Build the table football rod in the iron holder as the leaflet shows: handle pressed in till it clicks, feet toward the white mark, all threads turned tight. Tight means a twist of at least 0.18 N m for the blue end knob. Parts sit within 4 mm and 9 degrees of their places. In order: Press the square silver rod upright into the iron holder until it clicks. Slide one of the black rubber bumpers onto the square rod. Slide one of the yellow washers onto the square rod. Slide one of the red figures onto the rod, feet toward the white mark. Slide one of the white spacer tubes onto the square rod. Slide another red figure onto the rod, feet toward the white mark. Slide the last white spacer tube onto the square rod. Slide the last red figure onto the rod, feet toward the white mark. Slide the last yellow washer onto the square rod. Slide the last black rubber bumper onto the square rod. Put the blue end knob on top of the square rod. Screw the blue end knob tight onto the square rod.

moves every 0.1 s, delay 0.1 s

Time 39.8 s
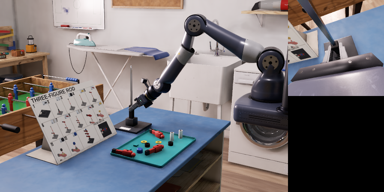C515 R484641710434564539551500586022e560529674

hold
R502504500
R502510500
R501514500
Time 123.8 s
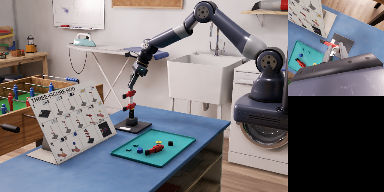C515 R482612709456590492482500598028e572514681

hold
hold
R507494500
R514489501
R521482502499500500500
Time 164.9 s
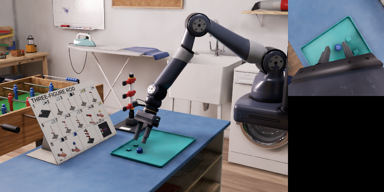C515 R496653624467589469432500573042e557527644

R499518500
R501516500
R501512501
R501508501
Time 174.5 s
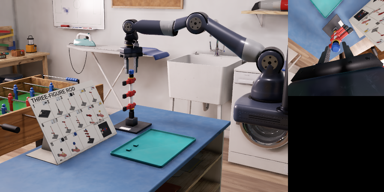C515 R484592709500600500425500434042e563526677

R501500500501447500500
R502499500501456500500
R502498500500475500500
hold
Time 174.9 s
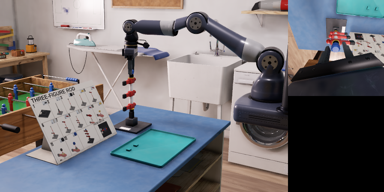C515 R484593709500600500490500400042e563526677

hold
hold
hold
hold
R501499500500478500500
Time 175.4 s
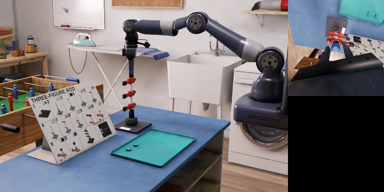C515 R484592709500600500497500400042e563526677

R501499500501455500500
R502500501501446500500
R502499500501445500500
R501499500500447500500
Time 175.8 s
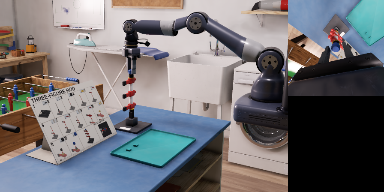C515 R484593709500600500557500418042e563526677

R501499500500446500500
R502500501501446500500
R501499500501446500500
R501498500501446500500
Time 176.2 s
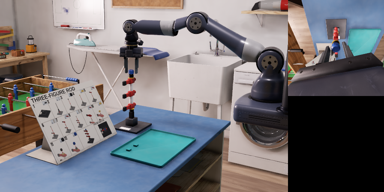C515 R484593709500600500599500484042e563526677

R501499500500445500500
R502499500500446500500
R502500500501449500500
R501498500501468500500
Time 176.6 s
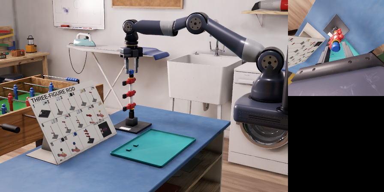C515 R484593709500600500579500561042e563527677

R501499500
hold
R501499501500500501478
hold
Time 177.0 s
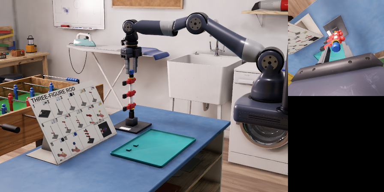C515 R484593709500600500567500574042e563527677

hold
hold
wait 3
R502499500500500500490
hold
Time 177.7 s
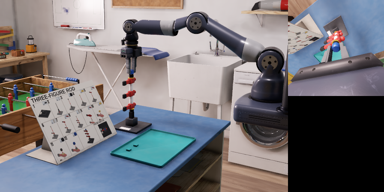C515 R484592709500600500567500574027e563526677

hold
hold
hold
R502499500499523500500
R502499500499547500500
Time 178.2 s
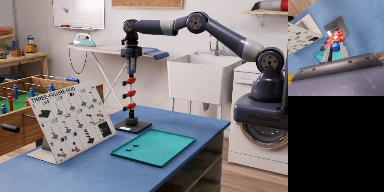C515 R484592709500600500569500572027e563526677

R501499500499556500500
R501500499499556500500
R502500499499556500500
R502500500499556500500
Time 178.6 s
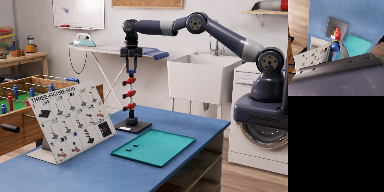C515 R484593709500600500600500497027e563527677

R501500500499555500500
R501500500499554501500
R501500500500556501500
R501500500499556500500
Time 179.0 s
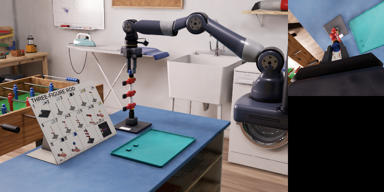C515 R484593709500600500565500424027e563527677

R501500500499555500500
R502500500500555501500
R502500500499556501500
R501500500499555500500
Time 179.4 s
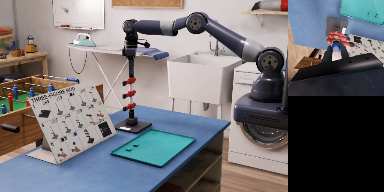C515 R484593709500600500488500401027e563527677

R501500499499556500500
R502500500499555501500
R501500500499555501500
R501500500499555501500
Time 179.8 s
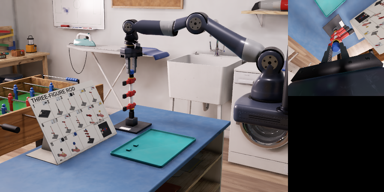C515 R484593709500600500418501443027e563527677

R501500500499555501500
R501500500499556501500
R501500500499555501500
R501500500499556501500
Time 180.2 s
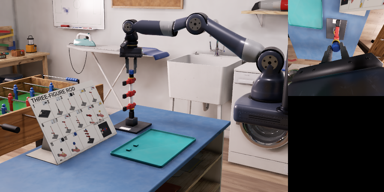C515 R484593709501600500403501524027e562527677

R501500500500555501500
R501500500500555501500
R501500500500556501500
R501500500500551501500
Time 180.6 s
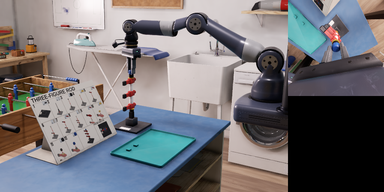C515 R484593709500600500452500588027e562527678

R501500500500532501500
R502500500500511500500
R502500500500502500500
hold
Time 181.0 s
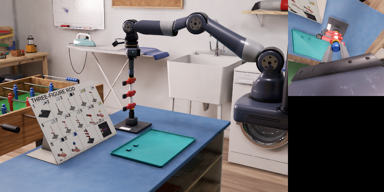C515 R484593709500600500490500599027e563527677

R501500500500500500510
R501500500500500500509
hold
hold
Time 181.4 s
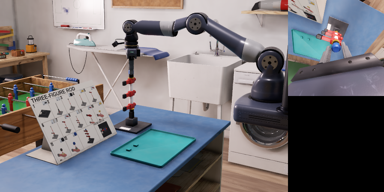C515 R484593709500600500490500599036e562527677

R502498500500496500500
R502498500500477500500
R501499500500456500500
R501499500501445500500
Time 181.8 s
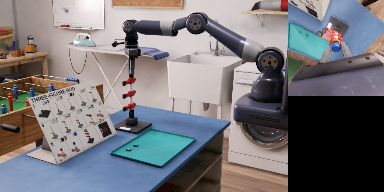C515 R484593709500600500467500594036e563527677

R501499500501444500500
R501498500500444500500
R502500500500444500500
R502500501500444500500
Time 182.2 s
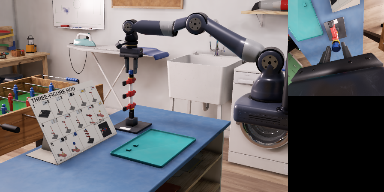C515 R484593709500600500408500539036e562527677

R502498500500444500500
R501499500500444500500
R501499500501445500500
R501500500501445500500
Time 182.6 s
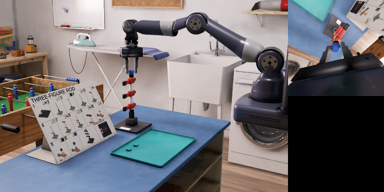C515 R484593709500600500410500457036e563527677

R501499500500444500500
R502499500500445500500
R502499500501445500500
R502499500501445500500
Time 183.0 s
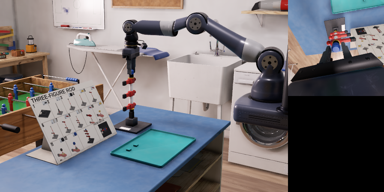C515 R484593709500600500472500404036e563527678

R501499500500445500500
R501499500500445500500
R502499500501444500500
R502499500501444500500
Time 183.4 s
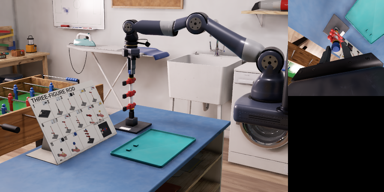C515 R484593709500600500552500414036e563527678

R501499500501444500500
R501500500501443500500
R501499500501444500500
R501499500500445500500
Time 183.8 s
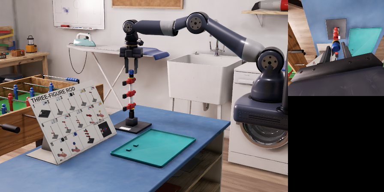C515 R484593709500600500598500482036e563526677

R502499500500445500500
R502499501501444500500
R501499500501449500500
R501500500500469500500
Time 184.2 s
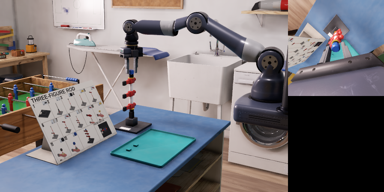C515 R484593709500600500579500561036e563526677

R501499500500489500500
hold
R502499500500500500484
hold
hold
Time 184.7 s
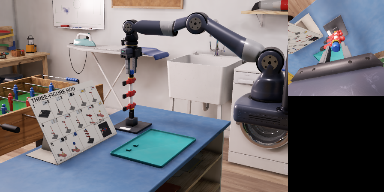C515 R484593709500600500567500574036e563527677

R501499500
hold
hold
hold
hold
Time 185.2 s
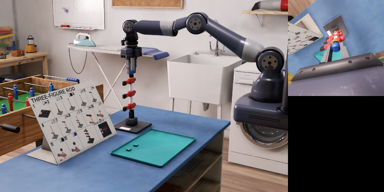C515 R484593709500600500567500574027e563527677

hold
R501499500500500500490
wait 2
R501499500500523501500
R501499500500547501500
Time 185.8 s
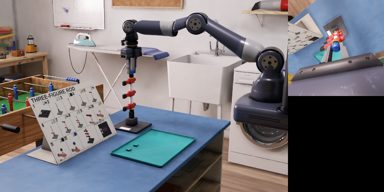C515 R484593709500600500567500574027e562527677

R501499500500556500500
R501499500499555500500
R502499500499555501500
R502499500500555501500
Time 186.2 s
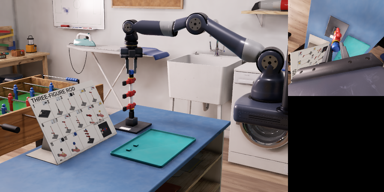C515 R484593709500600500600500507027e562527677

R501499500499555501500
R501499500499555501500
R502499500500555500500
R502499500500556500500
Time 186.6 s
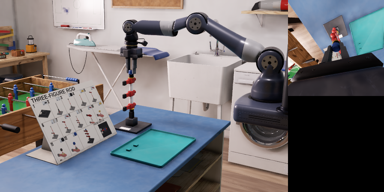C515 R484593709500600500573500432027e563527677

R502499500499555501500
R502499500499556501500
R502499500499555500500
R502499500499556500500
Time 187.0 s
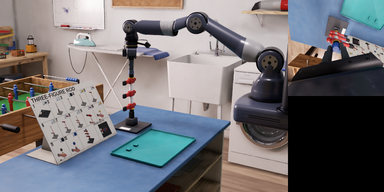C515 R484593709500600500498500400027e563526677

R502499499499555500500
R502499499499556500500
R502499499499556501500
R502499499499555501500
